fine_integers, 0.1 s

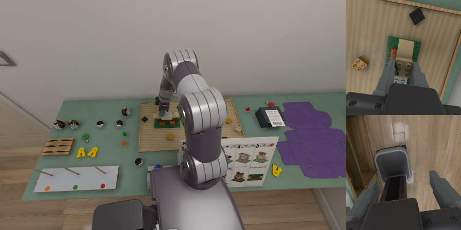R 306 -166 239, 0 0 -100, 0 -100 0, 94. L -34 585 120, -21 3 -98, 12 99 0, 31. Base. Head 81 57. Camera -49 71 868, 9 54 -84, 99 -16 0
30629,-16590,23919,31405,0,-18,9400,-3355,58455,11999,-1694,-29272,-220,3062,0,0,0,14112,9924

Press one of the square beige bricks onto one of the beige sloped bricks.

30635,-16603,23904,31406,1,-18,9400,-3479,58365,11800,-1711,-29285,-249,2092,-8,-8,-1,14091,9920
